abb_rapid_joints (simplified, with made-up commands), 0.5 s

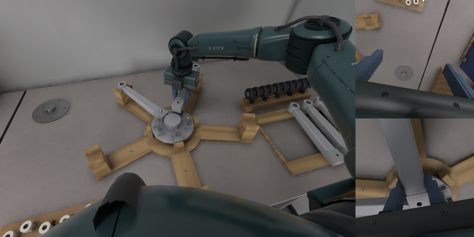R joints 91 26 -105 73 -85 76 82, 554 -154 98, 0 -1 -100, -58 -81 1, 35. L joints -10 129 26 92 129 -99 18, 386 388 424, 0 0 -100, 0 100 0, 110. Torso joints 402. Base. Head -15 49. Camera 105 -20 527, 63 -17 -76, -26 -97 0
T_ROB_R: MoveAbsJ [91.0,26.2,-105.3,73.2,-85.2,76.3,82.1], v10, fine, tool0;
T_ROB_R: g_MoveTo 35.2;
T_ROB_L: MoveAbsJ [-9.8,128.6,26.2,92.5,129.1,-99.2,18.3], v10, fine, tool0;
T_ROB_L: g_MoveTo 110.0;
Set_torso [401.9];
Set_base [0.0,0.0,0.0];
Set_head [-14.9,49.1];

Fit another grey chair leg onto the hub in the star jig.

T_ROB_R: MoveAbsJ [89.8,25.9,-105.7,72.7,-86.2,75.0,82.2], v30, fine, tool0;
T_ROB_R: g_MoveTo 24.0;
T_ROB_L: MoveAbsJ [-9.7,128.6,26.2,92.5,129.0,-99.2,18.3], v10, fine, tool0;
Set_base [-0.2,0.1,0.0];
Set_head [-14.8,48.9];
